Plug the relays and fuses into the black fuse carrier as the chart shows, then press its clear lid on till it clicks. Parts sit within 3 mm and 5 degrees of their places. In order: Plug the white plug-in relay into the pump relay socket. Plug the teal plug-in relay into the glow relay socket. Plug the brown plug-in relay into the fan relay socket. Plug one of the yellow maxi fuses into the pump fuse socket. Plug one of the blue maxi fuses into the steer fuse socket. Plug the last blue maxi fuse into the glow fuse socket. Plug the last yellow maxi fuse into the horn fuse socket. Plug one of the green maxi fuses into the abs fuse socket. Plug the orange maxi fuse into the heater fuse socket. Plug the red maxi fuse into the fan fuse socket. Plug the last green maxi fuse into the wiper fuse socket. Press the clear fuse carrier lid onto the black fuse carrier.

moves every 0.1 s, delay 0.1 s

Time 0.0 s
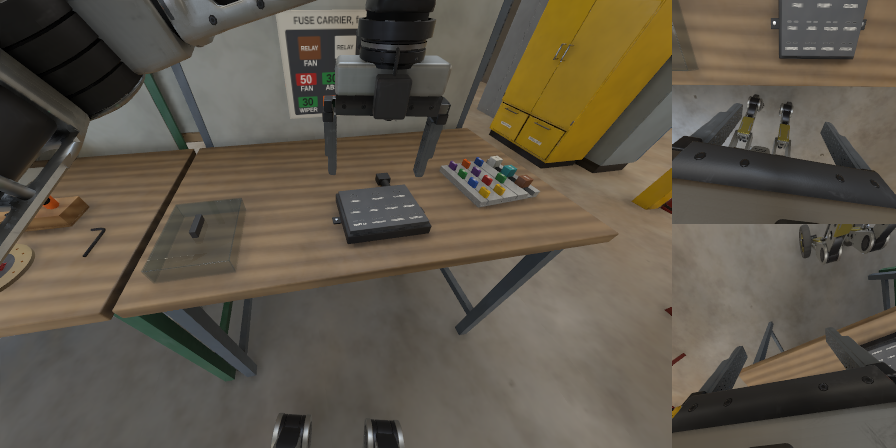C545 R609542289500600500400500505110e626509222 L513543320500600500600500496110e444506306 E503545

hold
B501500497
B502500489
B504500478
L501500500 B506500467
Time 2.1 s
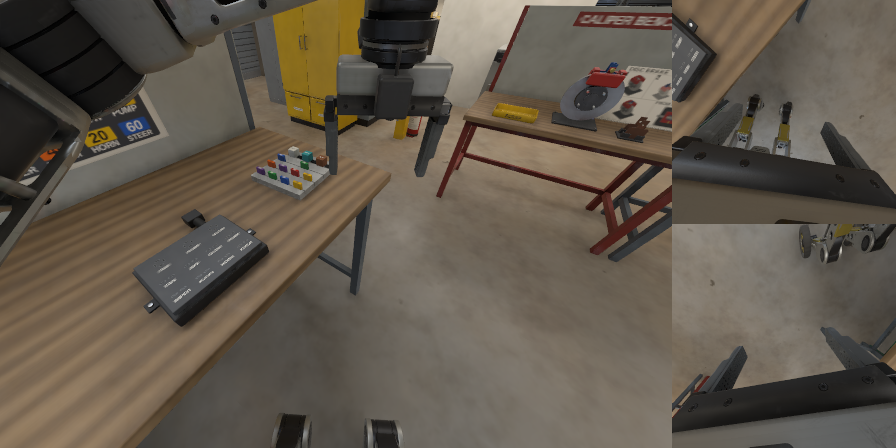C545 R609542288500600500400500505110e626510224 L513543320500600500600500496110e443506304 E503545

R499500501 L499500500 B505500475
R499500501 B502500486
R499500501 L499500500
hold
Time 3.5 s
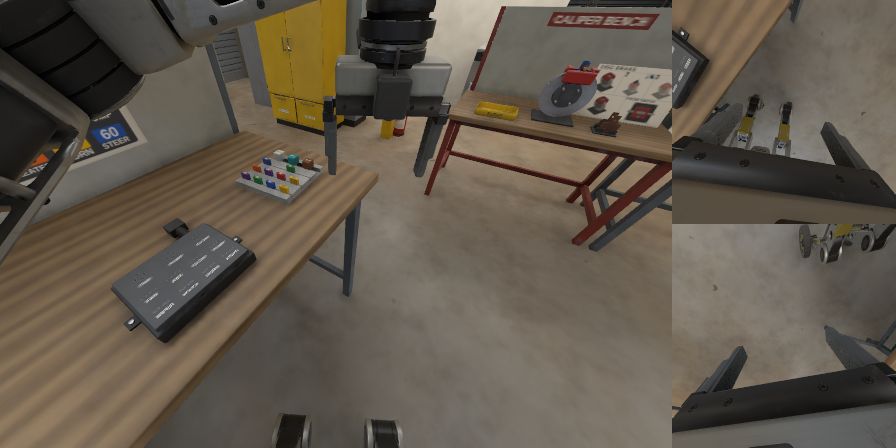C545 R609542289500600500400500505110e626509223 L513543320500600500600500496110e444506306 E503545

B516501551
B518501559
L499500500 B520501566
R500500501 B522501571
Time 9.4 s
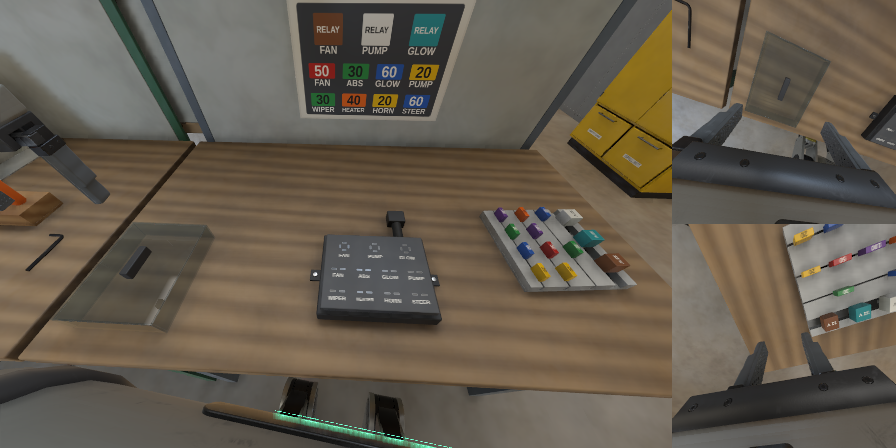C549 R628574286500600500511500599048e627515214 L406551304501600500599499510110e371528250 E509550

R504508516500518500500
R504507517500519500500
R504508518500519500500
R504507519500519499500
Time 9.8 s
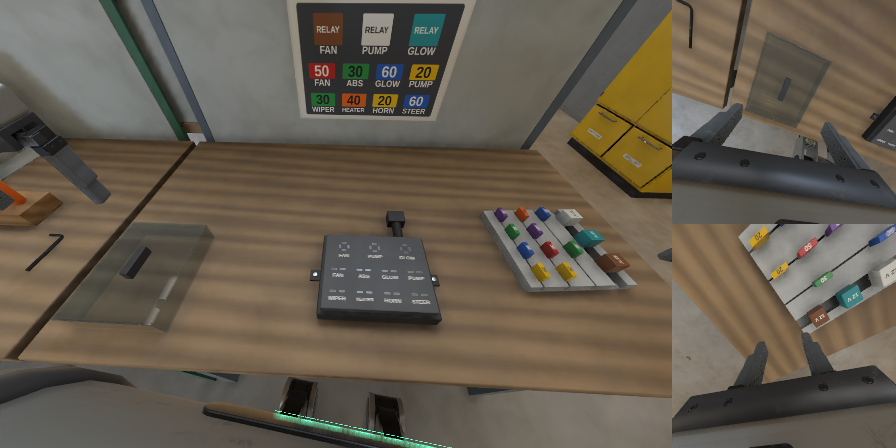C549 R630578293499600500538500592048e629535221 L406551304500600500599500511110e370528250 E509550

R503507520500519499500e496518524
R503506521500519500500e497508521
R503506521500518500500e497505522
R503505522500518500500e496506522
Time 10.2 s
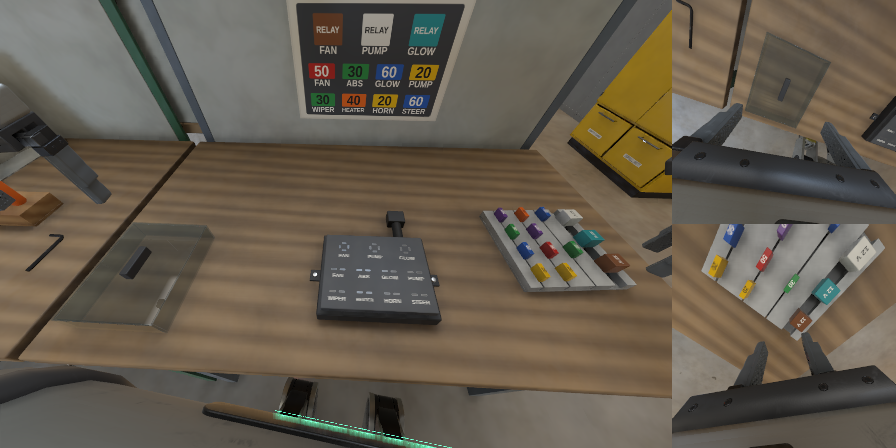C549 R631581301500600500563500578048e627544232 L406551304500600500599500511110e370528250 E509550

R503505523500519500500e495506524
R503504524500519499500e494504524
R503504526501519499500e493503525
R503503527501519500500e492502526
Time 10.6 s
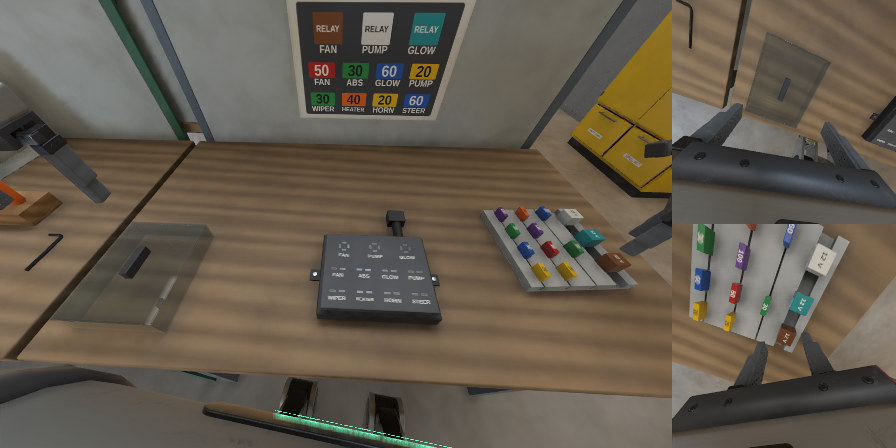C549 R632582311500600499582501557048e625546242 L406551304500600500599500511110e370528250 E509550

R503503527500518500500
R502502528500518499500
R502502529501519499500
R502502530501519500500
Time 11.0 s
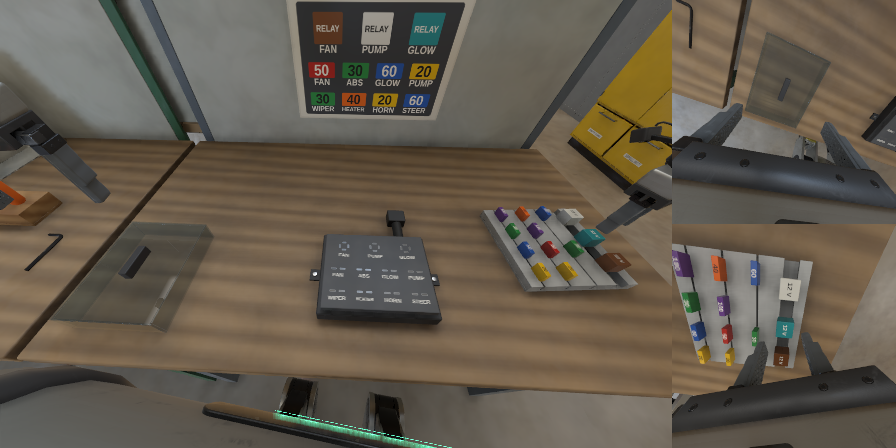C549 R634583322500600499595500533048e620547254 L406551304500600500599500511110e370528250 E509550

R502501531500519500500
R502500530500517500500
R501500519500511499500
hold
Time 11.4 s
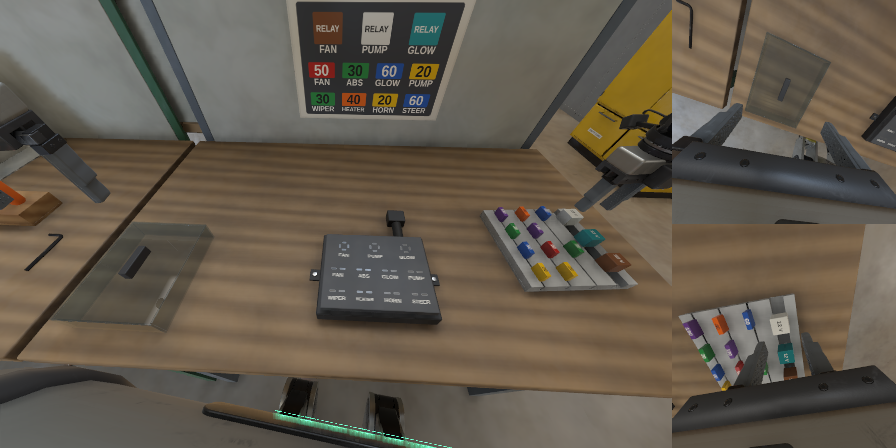C549 R634584335499600499600501505048e613544269 L406551304500600500599500511110e370528250 E509550

hold
hold
hold
hold
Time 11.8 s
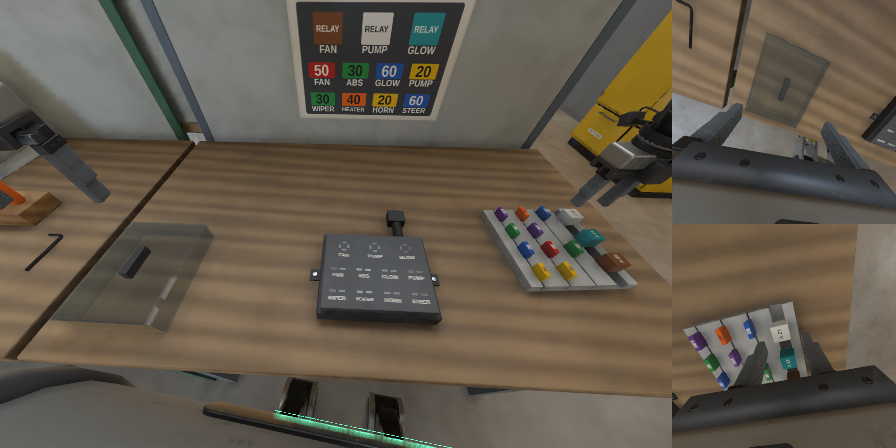C549 R635584337500600500600500502048e612544270 L406551304500600500599500511110e370528250 E509550

R497511501500499500500
R495522502
R496525501
R499521500
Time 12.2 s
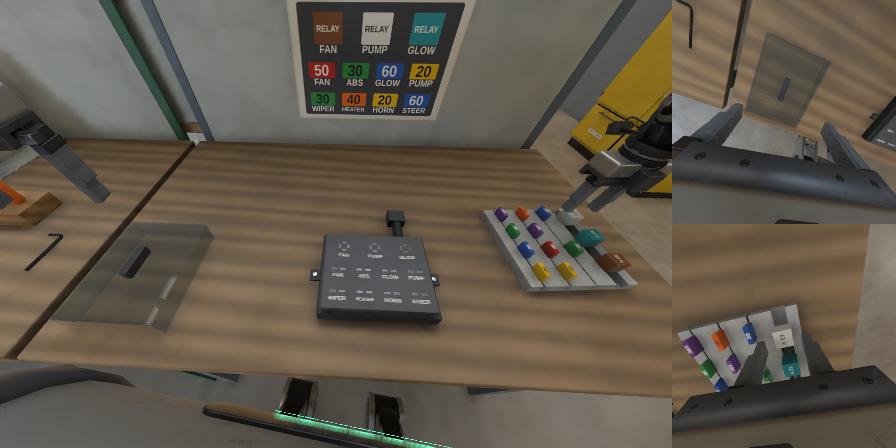C549 R633590337500600499600500503048e611546270 L406551304500600500599500511110e370528250 E509550

R500517500
R500513500
R500508500
hold
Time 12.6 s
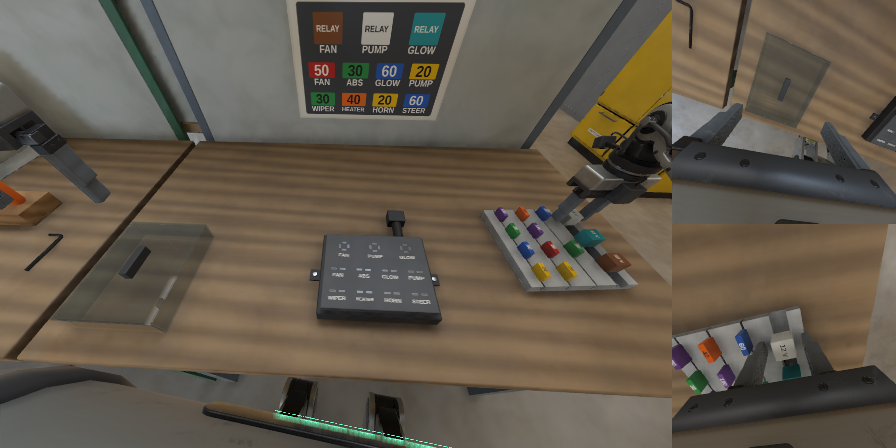C549 R633597337500600500600500503048e611549269 L406551304500600500599500511110e370528250 E509550

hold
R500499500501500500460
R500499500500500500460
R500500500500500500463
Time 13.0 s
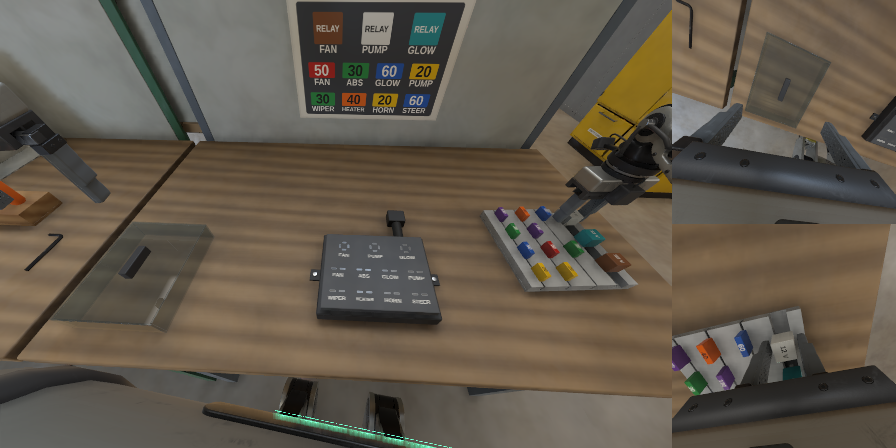C549 R633597337500600500600500503027e611549269 L406551304500600500599500511110e370528250 E509550

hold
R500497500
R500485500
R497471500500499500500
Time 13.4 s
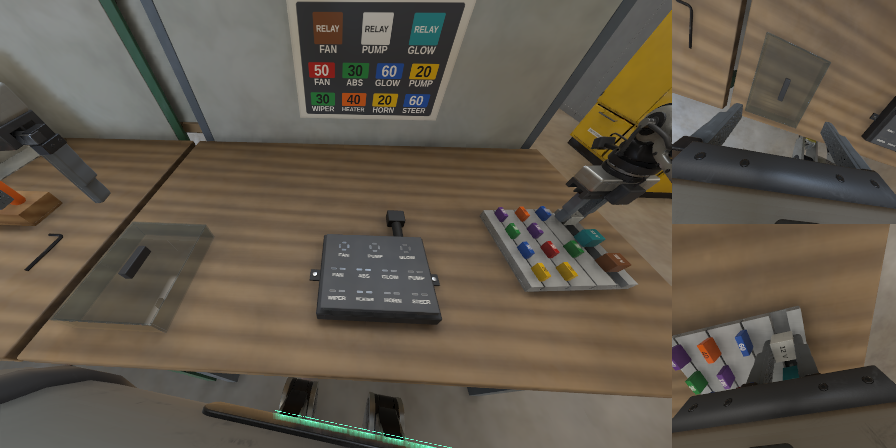C549 R633596337500600500600500503027e611549269 L406551304500600500599500511110e370528250 E509550

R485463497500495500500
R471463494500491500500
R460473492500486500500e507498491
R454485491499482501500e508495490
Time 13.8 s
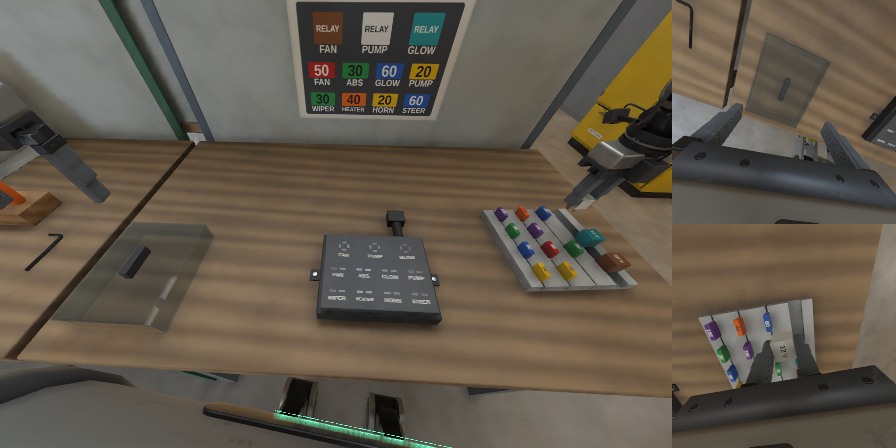C549 R625581336501600501599499512028e613546267 L406551304500600500599500511110e370528250 E509550

R451495490499481501500e509491490
R451499490499481501500e507490493
R450500490499481501500e504491497
R450501491499481501500e501493501
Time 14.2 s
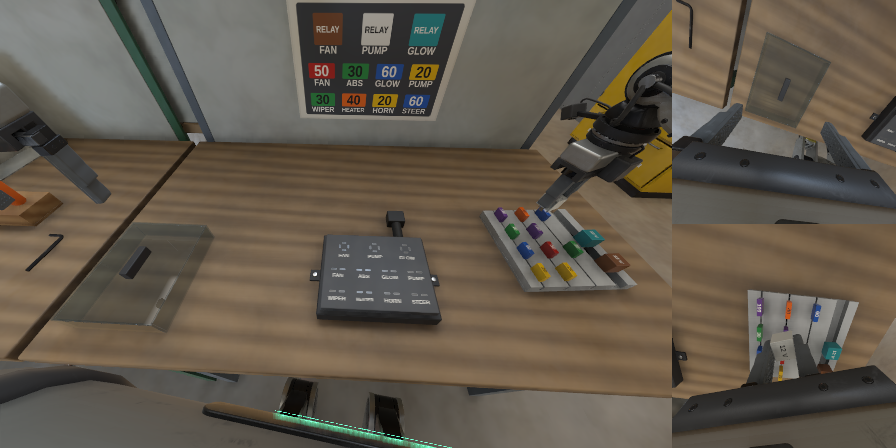C549 R604579332501600500592499539027e617543263 L406551304500600500599500511110e370528250 E509550

R451500491500481501500e498498504
R451500491500480501500e496495508
R451501490500480500500e494497510
R451500491500481500500e491497514
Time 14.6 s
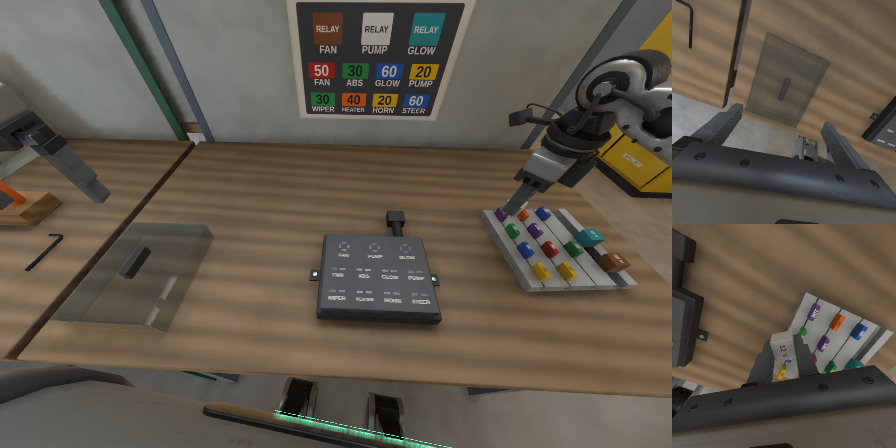C549 R584579328500600500577499564027e616541265 L406551304500600500599500511110e370528250 E509550

R451501491499481501500e490493516
R451500491499481501500
R452500491500481500500
R452500491500481500500e483497520
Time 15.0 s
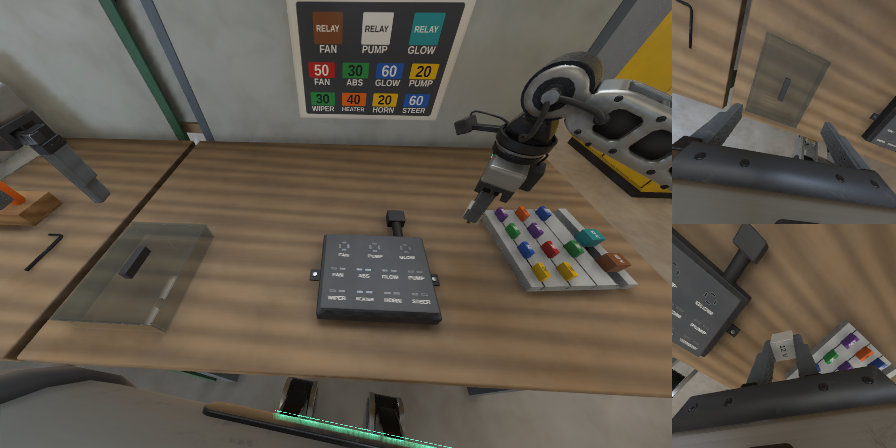C549 R563579324500600500556500583027e612539271 L406551304500600500599500511110e370528250 E509550

R452500491500481501500e481492521
R452499491500481501500e478493522
R451500490500481500500
R452502491500481500500
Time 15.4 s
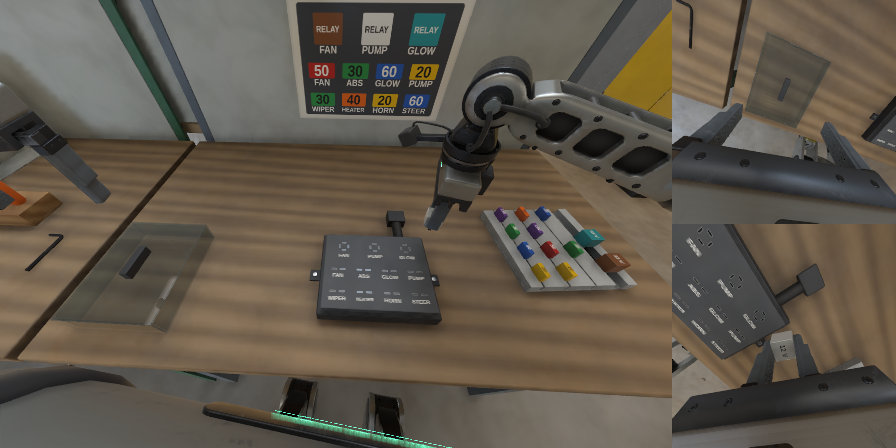C549 R542579320500600500531500595027e603537281 L406551304500600500599500511110e370528250 E509550

R452505491500482500500
R455509492500483501500
R465515493500489501500
R478518495
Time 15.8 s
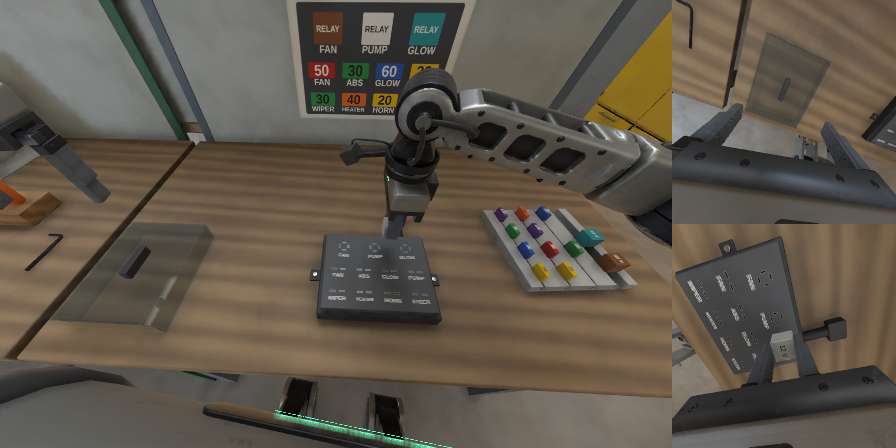C549 R522582316500600500505500600027e590538290 L406551304500600500599500511110e371528250 E509550

R489512498
R497504500500500500500
R500500500
hold
R500501500
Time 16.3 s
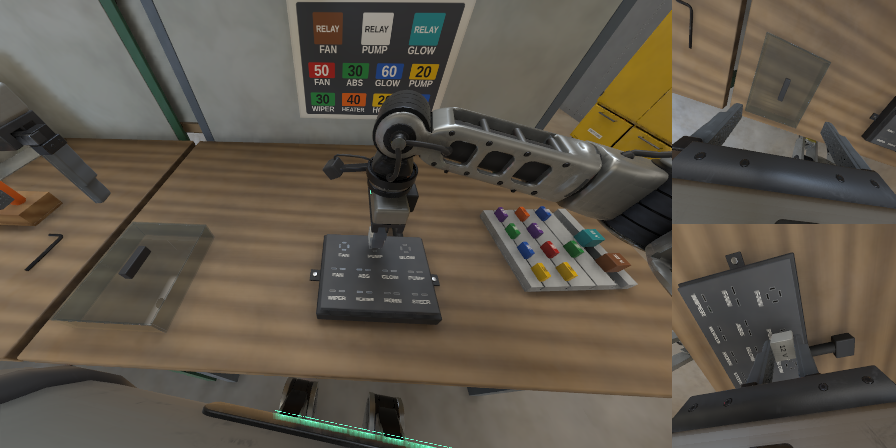C549 R518586315500600500504500600027e586541292 L406551304500600500599500511110e370528250 E509550

R501506500
R501511500
R501512500
R501511500
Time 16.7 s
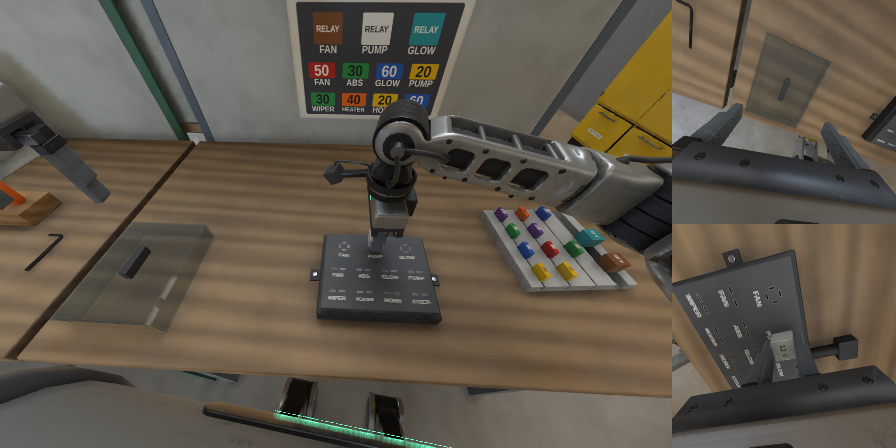C549 R518589315500600500504500600027e586542291 L406551304500600500599500511110e370528250 E509550

R500507500
hold
hold
R500508500
R500512500
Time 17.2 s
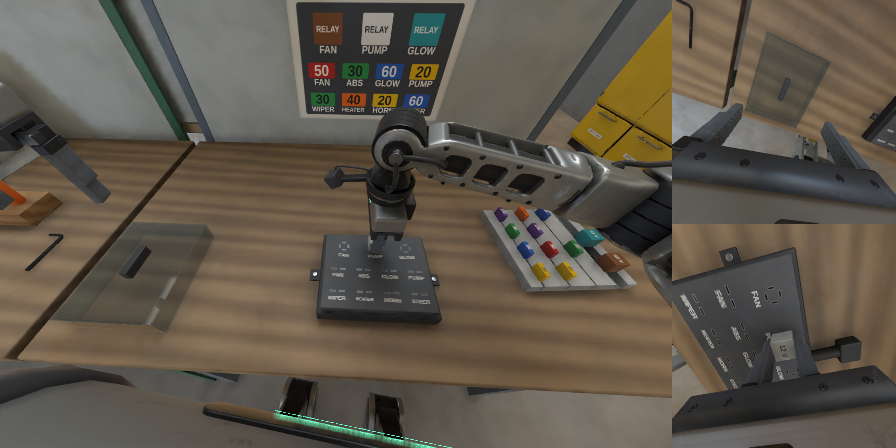C549 R519590315500600500504500600027e586543291 L406551304500600500599500511110e370528250 E509550

R500515500
R500516500
R500507500
R500501500
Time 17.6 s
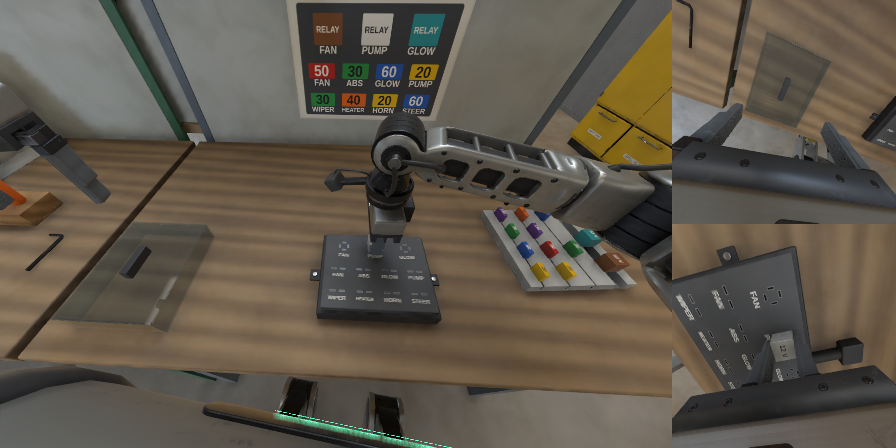C549 R519592316500600500504500600027e586544291 L406551304500600500599500511110e370528251 E509550

R500499500
hold
hold
hold
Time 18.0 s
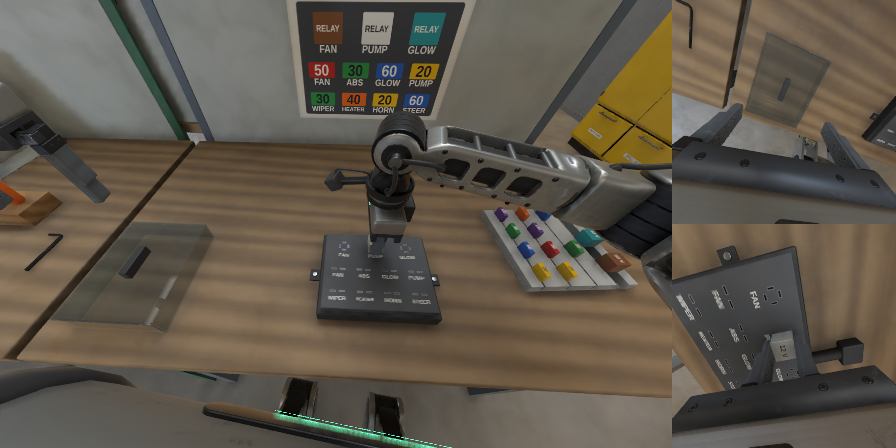C549 R519592315500600500504500600027e586543291 L406551304500600500599500511110e370528250 E509550

R500499500500500500521
hold
hold
hold
R502498500500501500500
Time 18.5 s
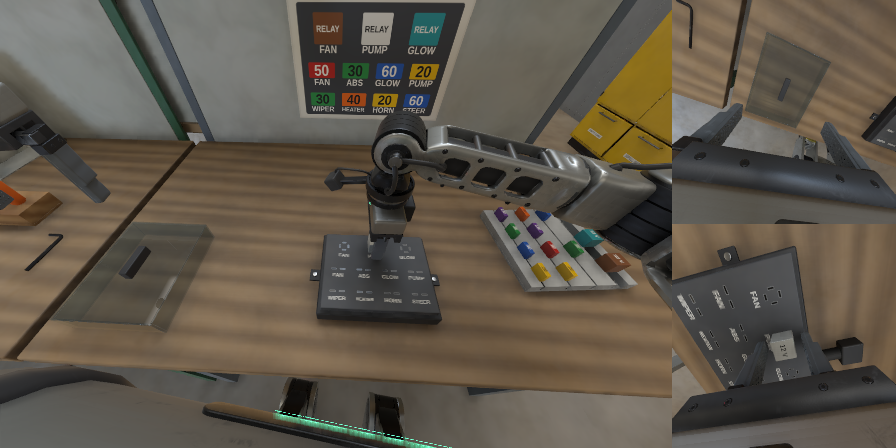C549 R519591315500600500504500600048e586543291 L406551304500600500599500511110e370528250 E509550

R508485501500502500500
R518472501500505500500
R532475502500511500500
R544486503500516500500
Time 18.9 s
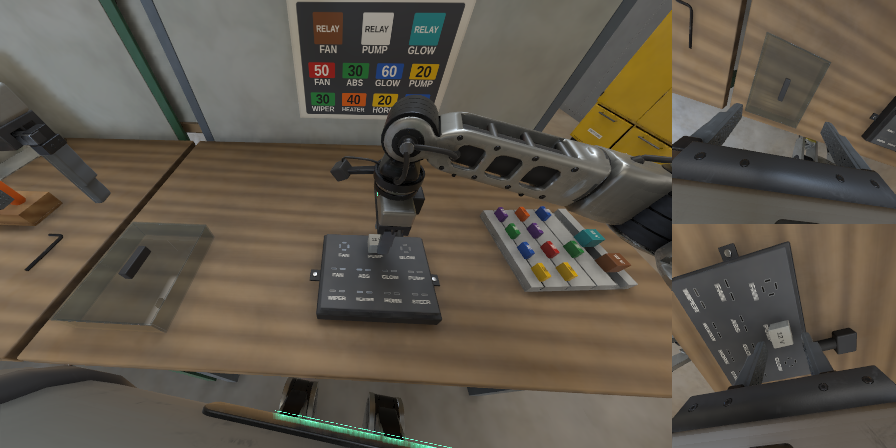C549 R522585315500600500508500600048e589540290 L406551304500600500599500511110e371528250 E509550

R550495503500519500500
R550498503500520500500
R549499503500520500500
R550500503499519499500
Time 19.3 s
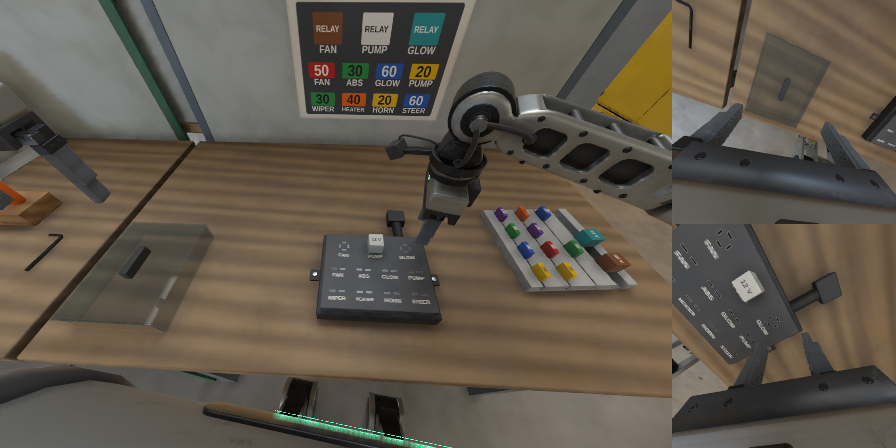C549 R542581317499600500534500594048e604538280 L406551304500600500599500511110e370528250 E509550

R550501503499519499500
R550500503500520500500
R550500503500520500500
R550500503500519499500
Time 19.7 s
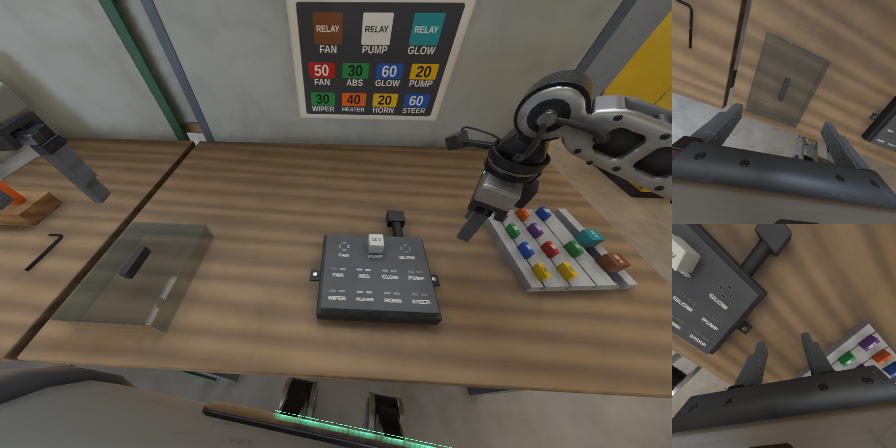C549 R564581318500600500559500581048e615537268 L406551304500600500599500511110e370528250 E509550

R549500503500519499500
R549500503500520500500
R550501503500520500500
R550500503500519500500
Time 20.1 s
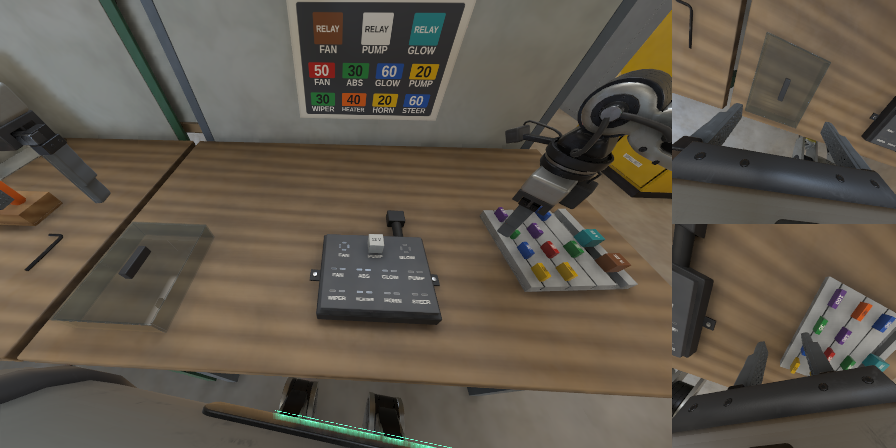C549 R585581319500600500580500560048e621536258 L406551304500600500599500511110e370528250 E509550

R550500503500519499500
R550500503500519499500
R549501503500520500500
R549501504501520500500
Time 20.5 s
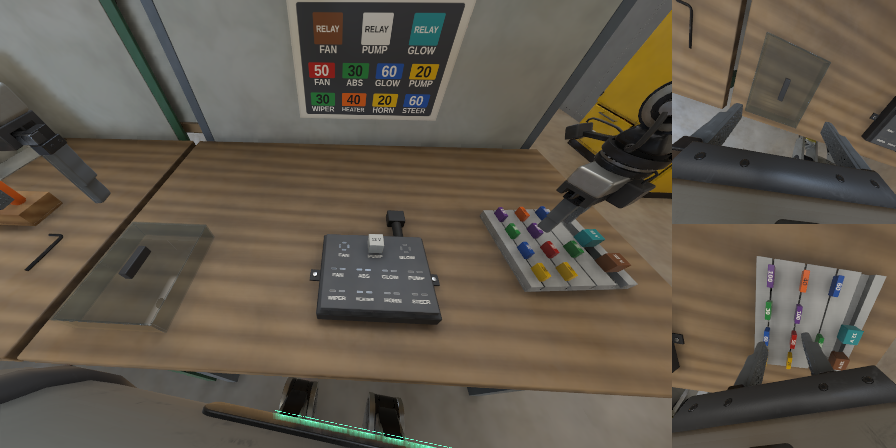C549 R606581321500600500594500535048e624535251 L406551304500600500599500511110e370528250 E509550

R550505503500519499500
R547509503500518499500
R536515502500511499500
R523518502
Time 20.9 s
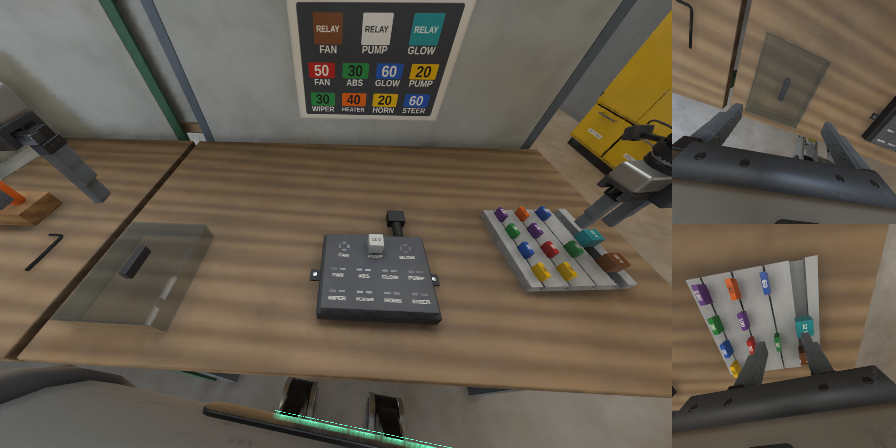C549 R627584322500600500600500507048e624535250 L406551304500600500599500511110e370528250 E509550

R511514501500500500500
hold
R500500500
hold
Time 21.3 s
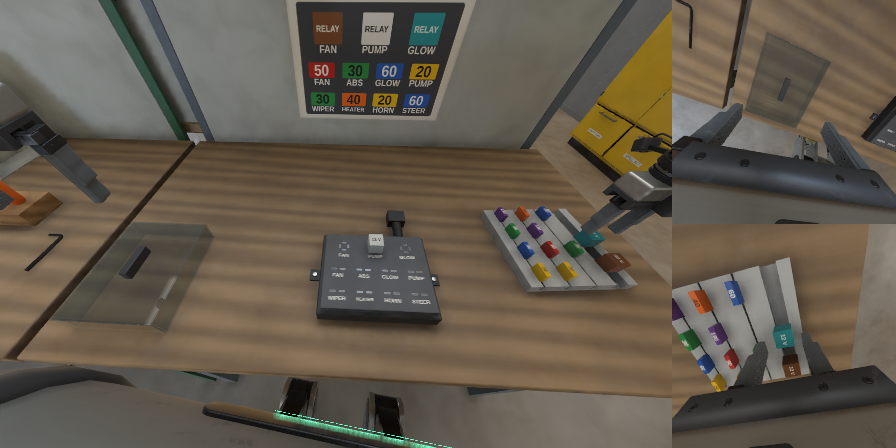C549 R634589322499600500600501503048e624537251 L406551304500600500599500511110e370528250 E509550

R500502500
R500511500
R500519500
R500520500
